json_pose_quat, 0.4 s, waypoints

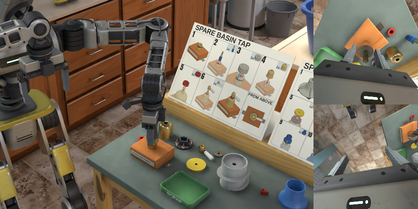R 341 -6 342, 0 0 -100, 0 100 0, 110. L 400 316 83, 0 0 -100, -69 72 0, 53. Base. Camera 1459 -408 1052, -69 48 -55, 57 82 0
{"right": {"position": [0.341, -0.006, 0.342], "rotation": [0.000, 0.000, 1.000, 0.000], "gripper": 0.110}, "left": {"position": [0.400, 0.316, 0.083], "rotation": [0.000, -0.372, 0.928, 0.000], "gripper": 0.053}, "base": [0.000, 0.000, 0.000]}

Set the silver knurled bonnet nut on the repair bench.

{"right": {"position": [0.341, -0.006, 0.341]}, "left": {"rotation": [0.000, 0.076, 0.997, 0.000]}}
